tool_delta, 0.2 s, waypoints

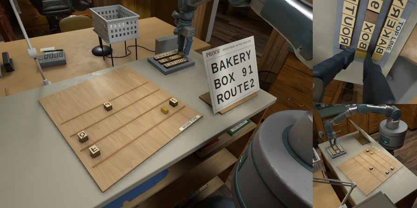R 151 465 982, -1 100 1, -55 -2 83, 27. Base. Camera 514, 2 66 75, 100 -3 0

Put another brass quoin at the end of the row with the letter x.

R500500508500500500492 B500500500
